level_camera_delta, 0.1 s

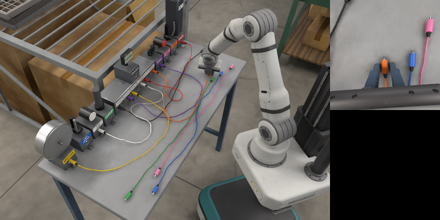R 237 1101 1253, 12 91 40, 96 0 -28, 22. Base. Camera 1956, 0 75 67, 100 0 0

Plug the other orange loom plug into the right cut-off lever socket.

R500500500500501500478 B500500500
